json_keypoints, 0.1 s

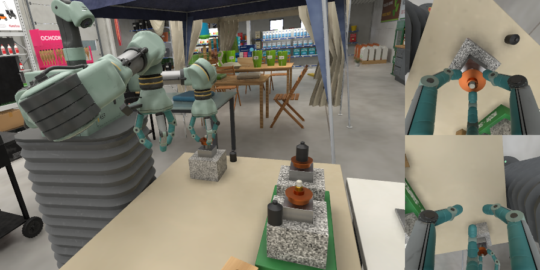R 360 -196 229, 0 0 -100, -56 83 0, 44, tips 0 -30 146, 26 15 146, -26 15 146. L 435 65 143, 0 0 -100, 59 80 0, 45, tips 0 30 146, 26 -16 146, -27 -15 146. Base. Camera 620 -831 476, -20 92 -33, 98 19 -8
{"right": {"points": [360.2, -196.1, 348.8, 378.2, -222.3, 228.8, 342.2, -169.7, 228.9], "thumb": [0.0, -29.6, 146.5], "index": [26.0, 15.1, 146.4], "middle": [-25.9, 15.1, 146.5]}, "left": {"points": [435.7, 64.6, 263.4, 454.8, 90.9, 143.4, 416.1, 38.7, 143.4], "thumb": [0.0, 30.2, 146.0], "index": [26.5, -15.5, 145.9], "middle": [-26.8, -14.7, 146.1]}, "base": [0.0, 0.0, 0.000]}

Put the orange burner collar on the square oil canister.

{"right": {"points": [360.1, -196.0, 348.9, 378.0, -222.3, 228.9, 342.1, -169.8, 228.9], "thumb": [0.0, -29.5, 146.4], "index": [26.0, 15.3, 146.3], "middle": [-25.9, 15.2, 146.4]}, "left": {"points": [435.4, 63.8, 257.7, 450.8, 84.1, 137.8, 420.3, 44.3, 137.6], "thumb": [0.0, 18.3, 141.5], "index": [10.6, -6.1, 139.5], "middle": [-10.7, -5.6, 139.5]}, "base": [-0.1, 0.1, 0.000]}
